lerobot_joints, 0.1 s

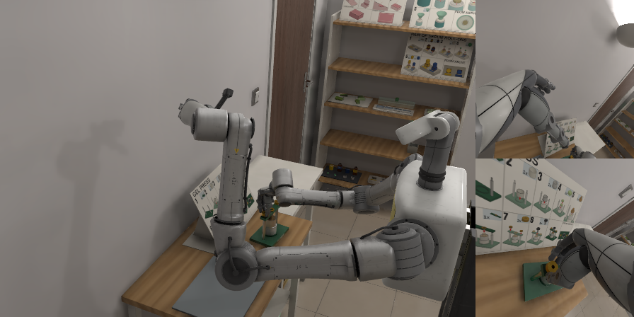R joints 24 40 -27 101 11 -93 75, 647 -402 157, -1 0 -100, 71 -71 0, 24, tips 15 29 134, 26 69 136, 7 70 136, -11 46 60. L joints 71 35 3 105 74 -87 73, 651 110 767, -4 -89 -45, -98 13 -16, 104, tips 9 10 133, 25 -112 135, 7 -113 135, -11 -113 131. Torso joints 856. Base. Camera 101 1242 1252, 34 -83 -44, -92 -39 3
{"right_j1.pos": 23.9, "right_j2.pos": 39.8, "right_j3.pos": -27.1, "right_j4.pos": 100.7, "right_j5.pos": 10.6, "right_j6.pos": -93.4, "right_j7.pos": 75.4, "right_grip.pos": 23, "right_thumb_x.pos": 15.0, "right_thumb_y.pos": 29.1, "right_thumb_z.pos": 134.0, "right_index_x.pos": 26.0, "right_index_y.pos": 69.1, "right_index_z.pos": 135.6, "right_middle_x.pos": 6.8, "right_middle_y.pos": 69.6, "right_middle_z.pos": 135.7, "right_ring_x.pos": -10.9, "right_ring_y.pos": 46.3, "right_ring_z.pos": 59.8, "left_j1.pos": 71.0, "left_j2.pos": 35.3, "left_j3.pos": 2.9, "left_j4.pos": 105.2, "left_j5.pos": 74.4, "left_j6.pos": -87.3, "left_j7.pos": 73.5, "left_grip.pos": 100, "left_thumb_x.pos": 8.8, "left_thumb_y.pos": 9.9, "left_thumb_z.pos": 133.1, "left_index_x.pos": 24.9, "left_index_y.pos": -112.5, "left_index_z.pos": 134.8, "left_middle_x.pos": 6.5, "left_middle_y.pos": -112.6, "left_middle_z.pos": 135.3, "left_ring_x.pos": -11.4, "left_ring_y.pos": -113.3, "left_ring_z.pos": 131.3, "t1.pos": 856.4, "forward.pos": 0.0, "left.pos": 0.0, "turn_left.pos": 0.0}

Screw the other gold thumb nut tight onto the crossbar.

{"right_j1.pos": 20.4, "right_j2.pos": 48.9, "right_j3.pos": -27.3, "right_j4.pos": 104.8, "right_j5.pos": 23.8, "right_j6.pos": -73.7, "right_j7.pos": 53.7, "right_grip.pos": 28, "right_thumb_x.pos": 14.0, "right_thumb_y.pos": 25.1, "right_thumb_z.pos": 134.0, "right_index_x.pos": 26.0, "right_index_y.pos": 73.1, "right_index_z.pos": 135.6, "right_middle_x.pos": 6.8, "right_middle_y.pos": 72.6, "right_middle_z.pos": 134.7, "right_ring_x.pos": -10.9, "right_ring_y.pos": 46.2, "right_ring_z.pos": 60.1, "left_j1.pos": 71.0, "left_j2.pos": 35.3, "left_j3.pos": 2.9, "left_j4.pos": 104.9, "left_j5.pos": 74.4, "left_j6.pos": -87.3, "left_j7.pos": 73.3, "left_grip.pos": 100, "left_thumb_x.pos": 8.8, "left_thumb_y.pos": 9.9, "left_thumb_z.pos": 133.1, "left_index_x.pos": 24.9, "left_index_y.pos": -112.5, "left_index_z.pos": 134.8, "left_middle_x.pos": 6.5, "left_middle_y.pos": -112.5, "left_middle_z.pos": 135.3, "left_ring_x.pos": -11.4, "left_ring_y.pos": -113.3, "left_ring_z.pos": 131.3, "t1.pos": 856.1, "forward.pos": 0.0, "left.pos": 0.0, "turn_left.pos": 0.0}
